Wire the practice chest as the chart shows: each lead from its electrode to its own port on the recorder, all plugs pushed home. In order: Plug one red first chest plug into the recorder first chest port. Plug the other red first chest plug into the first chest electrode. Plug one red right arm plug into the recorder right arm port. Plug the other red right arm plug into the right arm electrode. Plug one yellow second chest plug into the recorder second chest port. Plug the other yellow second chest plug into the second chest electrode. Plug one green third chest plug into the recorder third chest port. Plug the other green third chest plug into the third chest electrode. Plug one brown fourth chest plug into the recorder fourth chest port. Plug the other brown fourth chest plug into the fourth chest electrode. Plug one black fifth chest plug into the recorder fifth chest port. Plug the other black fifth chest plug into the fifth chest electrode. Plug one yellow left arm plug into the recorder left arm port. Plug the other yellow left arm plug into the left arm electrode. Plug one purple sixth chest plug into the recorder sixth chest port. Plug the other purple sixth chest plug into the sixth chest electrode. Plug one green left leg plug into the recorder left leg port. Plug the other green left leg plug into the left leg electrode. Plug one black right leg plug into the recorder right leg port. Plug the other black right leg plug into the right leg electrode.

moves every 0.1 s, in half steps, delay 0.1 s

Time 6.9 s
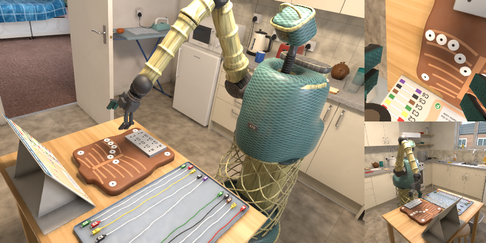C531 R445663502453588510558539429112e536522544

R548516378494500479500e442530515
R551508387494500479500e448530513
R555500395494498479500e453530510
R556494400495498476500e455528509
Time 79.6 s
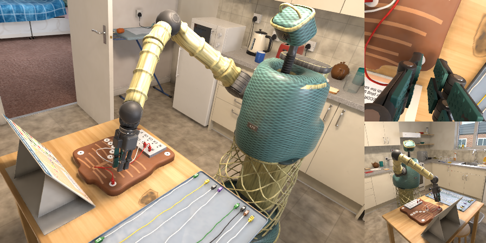C531 R461674449490599488573500431019e493557557

R579468477521500479506
R592492473521500479500
R600506473523500479503
R605508474523500479500e513514436
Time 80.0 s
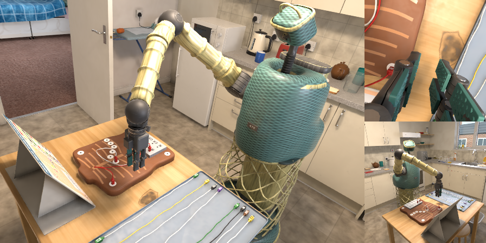C531 R482671443506600507572500431028e496557546

R604508472521500479503e509520439
R602510472521500479500e513520436
R602510472521500479503e514522433
R604510470521500479500e514528433
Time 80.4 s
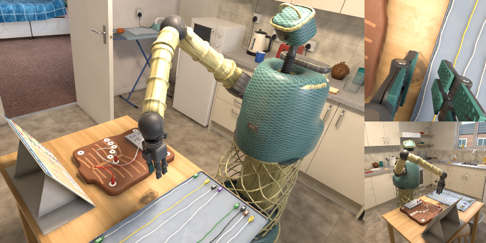C531 R505673438520595522573500431035e499561533

R600510471521500479503
R600510473522500477500
R600510473521500477503
R602512470521500479500e516540435
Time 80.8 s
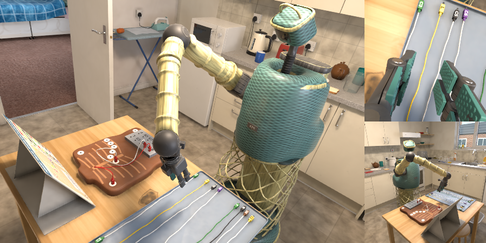C531 R524675432533588535573500431041e503567518

R600512471521500479504e516546435
R600512471521500479500e519546436
R600512471521502479500e521548438
R600512473521502479503e525552435
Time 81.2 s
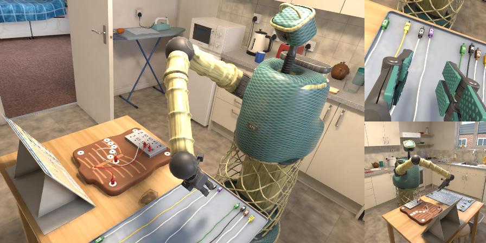C531 R546677426545575548573500431045e508577504

R600514471521500479506e526556438
R600514471521500479500
R600514471521500479503
R600514473521500479500
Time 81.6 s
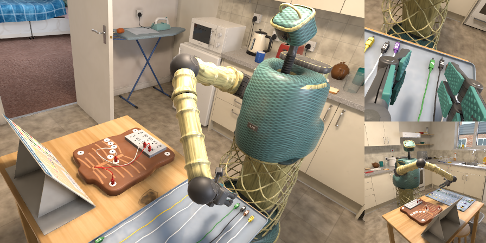C531 R567680420555559559573501431054e515589490

R597516474521502479503e531568447
R589520476521502479500e527578450
R574530483519500480500
R554540491519500480500
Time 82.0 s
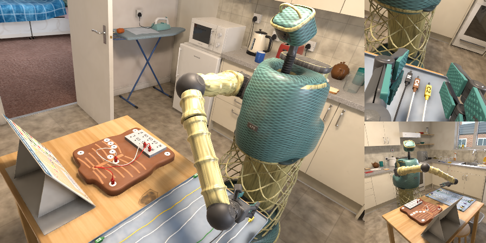C531 R588686415563538568573500432057e522604479

R532542497516502483500
R513536502511502488500
R506522505507500494500
R502508501
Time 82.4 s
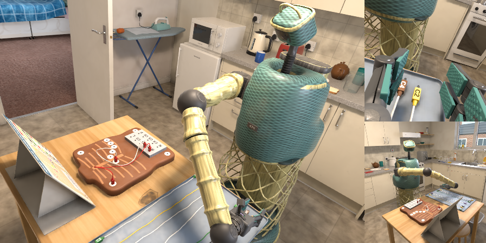C531 R591692415566528570573500431057e524616475

R500502500
hold
hold
hold
R500498500500500500462
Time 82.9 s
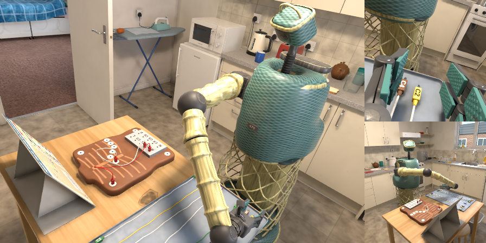C531 R591692415566528570573500431057e524616475

hold
R500500500
hold
hold
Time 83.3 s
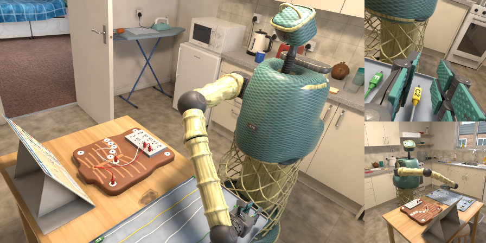C531 R591692415566528570573500431019e524616475

hold
hold
R500510500500502500500
R502520501500504500500
R502530501500504500500
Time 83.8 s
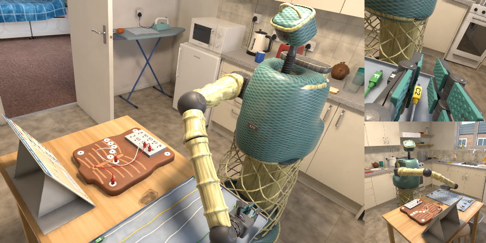C531 R591695415567528569572500430019e523618475

R502536501500504500500
R502534501
R502526501
R502518501
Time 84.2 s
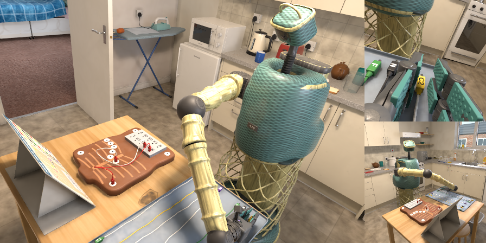C531 R591701415568527568570500429019e524622474

R502514501
hold
hold
R500504500500500500490
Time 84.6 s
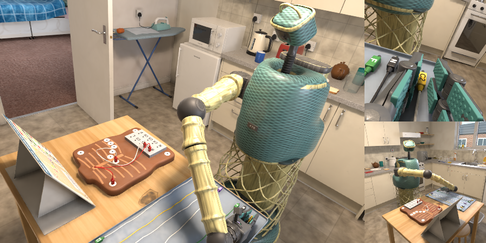C531 R592703415568527568571500429019e524623474

R500504500498500501490
R502504499499500502490
R502504499501500502488
hold
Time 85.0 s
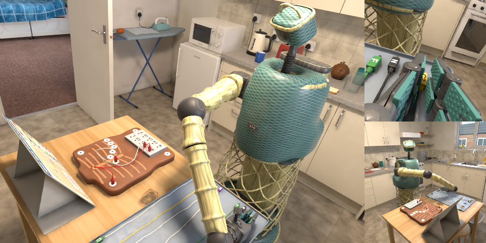C531 R592703415568527568571500429011e524623474

hold
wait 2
R501492502e490496509
R501478502e492482509
R500452500495500504500e494456508
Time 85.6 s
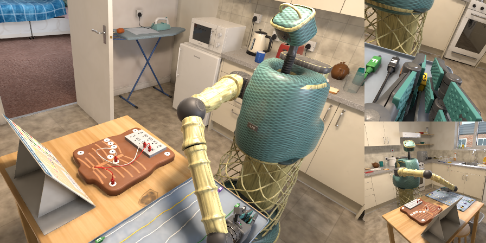C531 R592702416568527568570500429011e523622475

R499428498490500509500e493430512
R499408496486500515500
R498396499480500518500
R498390499478500523500
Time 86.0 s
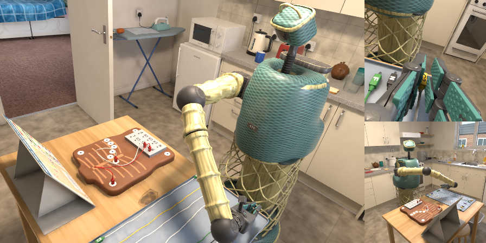C531 R591682415565541564571500429011e522601479

R498390499478498523500e513374538
R499390498478498523500e518382541
R499392498478498523500e524384545
R499390498478500523500e528388548
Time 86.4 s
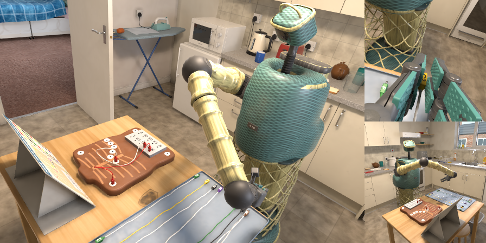C531 R591662415556560557571500430011e526574488

R499392498476500524500e533390551
R500396500476498524500e538398551
R498400499476498524500e541404555
R497406497474498526500e545410554
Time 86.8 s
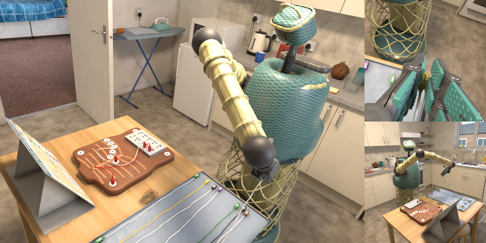C531 R591636415542580542572500430011e534552500

R494412493472498527500
R491416490474500526500
R485418486476500524500
R476420476476498524500e540450538
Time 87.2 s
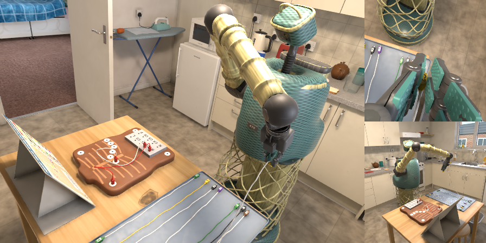C531 R589620413526592527572500431011e545535511

R465424464477498521500
R456428457480500518500
R454432455482500518500
R459440458484500517500
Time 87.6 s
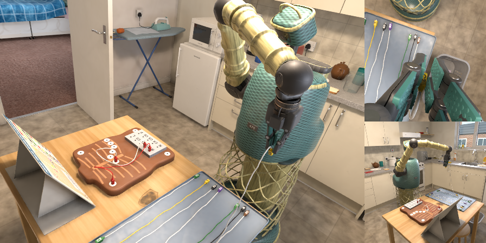C531 R580601404511599511573500431011e551529515

R465450464486500515500
R474464474490500509500e509496502
R483478484493500506500e502500499
hold
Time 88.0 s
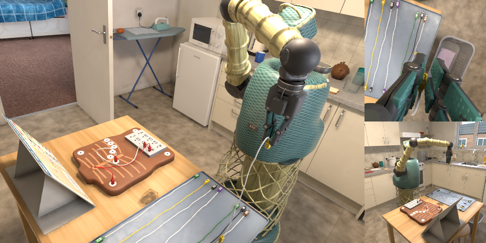C531 R574593398503600503573500431011e554528515

R499498498
hold
hold
hold
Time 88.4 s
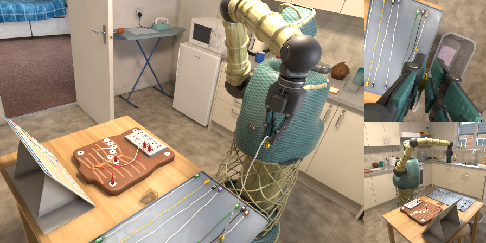C531 R574593398503600503573500431011e554528515

hold
hold
R501502502
hold
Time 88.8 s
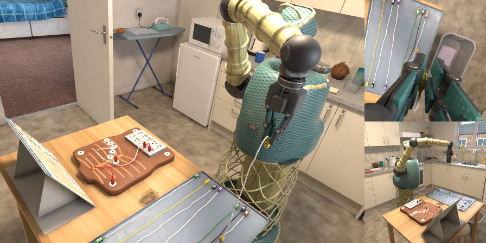C531 R574593398503600503573500431011e554528515

hold
hold
hold
R491496505498500501500
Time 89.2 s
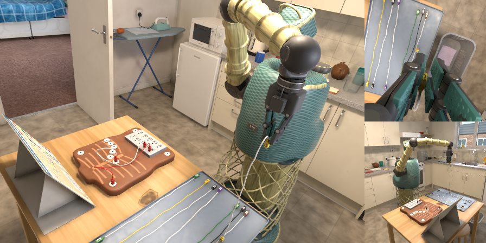C531 R574593398503600503573500431011e554528515

R484494511497500503500
R479492514495500504500
R481490514497500503500
R488468508
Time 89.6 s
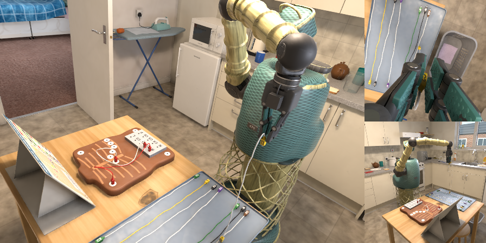C531 R570592400501600500573499431011e553526519

R495442504
R493422519e504484522
R488416537e498480536
R480414545e496478543
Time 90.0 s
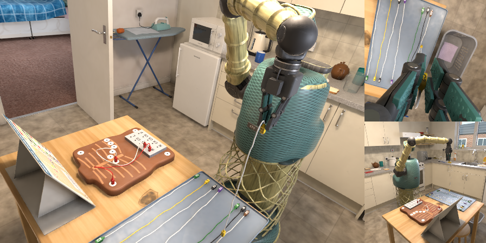C531 R568579403500600500573500431011e554522524

R482422545e500482542
R483440542e495484541
R482462545e489486543
R472488562e478484561
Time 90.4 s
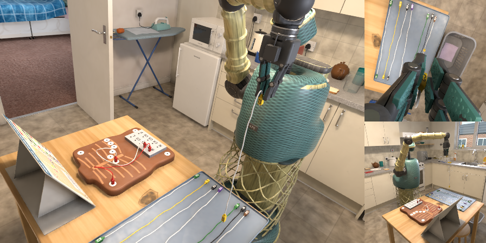C531 R565564413500600500573499431011e552518534

R467512578e467484580
R463520588e464486590
R464522590e464490590
R465520587e465494587
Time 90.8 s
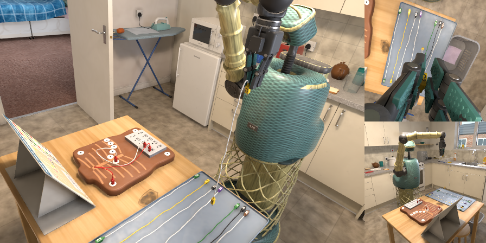C531 R556567432500600499573499431011e545515552

R466520585e469498586
R465520587e469502586
R463520588e471504587
R465520587e451520583
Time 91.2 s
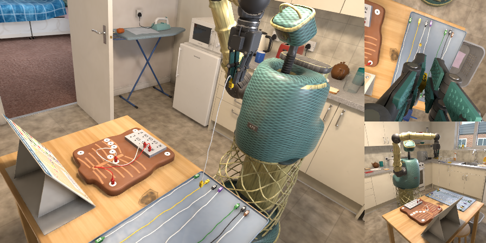C531 R549571449500600499573499431011e538516572

R467520587e436534581
R462522586e440536582
R462522586e434546582
R467520587e442546581
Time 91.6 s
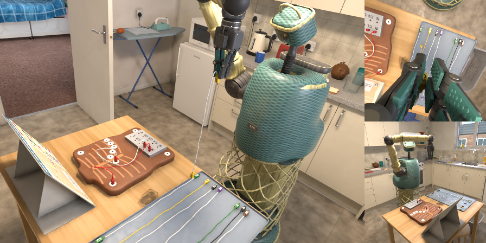C531 R541576468500600499573499431011e524524590

R466520583e461538580
R472520569e473530566
R480520552e468534547
R483522540e461542536
